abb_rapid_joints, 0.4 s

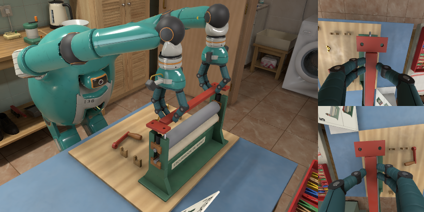R joints 136 30 -95 26 -68 101 25, 663 -113 261, 8 -2 -100, -100 1 -8, 20, tips 0 -18 144, 12 19 146, -12 19 146. L joints 135 35 -91 34 -69 99 27, 663 118 262, 10 -2 -99, 99 -1 10, 20, tips 0 19 144, 12 -18 146, -12 -18 146. Torso joints 409. Base. Camera 1036 -600 671, -55 65 -53, 75 66 3
T_ROB_R: MoveAbsJ [136.1,30.2,-94.7,26.2,-68.0,100.8,25.2], vmax, fine, tool0;
T_ROB_R: g_MoveTo 20.2;
T_ROB_R: Set_thumb [0.0,-18.3,144.3];
T_ROB_R: Set_index [11.5,19.0,146.1];
T_ROB_R: Set_middle [-11.5,19.0,146.2];
T_ROB_L: MoveAbsJ [135.4,34.9,-91.2,33.6,-69.5,98.8,27.4], vmax, fine, tool0;
T_ROB_L: g_MoveTo 20.2;
T_ROB_L: Set_thumb [0.0,18.9,144.1];
T_ROB_L: Set_index [11.5,-18.4,146.0];
T_ROB_L: Set_middle [-11.5,-18.3,145.7];
Set_torso [408.9];
Set_base [0.0,0.0,0.0];

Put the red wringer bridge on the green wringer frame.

T_ROB_R: MoveAbsJ [135.1,27.8,-95.1,22.2,-68.5,100.9,23.3], vmax, fine, tool0;
T_ROB_R: g_MoveTo 5.2;
T_ROB_R: Set_thumb [0.0,0.8,136.3];
T_ROB_R: Set_index [11.5,3.2,140.1];
T_ROB_R: Set_middle [-11.5,2.9,140.2];
T_ROB_L: MoveAbsJ [134.4,32.6,-91.4,29.7,-69.7,99.0,25.3], vmax, fine, tool0;
T_ROB_L: g_MoveTo 5.2;
T_ROB_L: Set_thumb [0.0,-1.9,135.1];
T_ROB_L: Set_index [11.5,-0.7,139.6];
T_ROB_L: Set_middle [-11.5,-3.2,139.7];
Set_base [0.0,0.1,0.0];
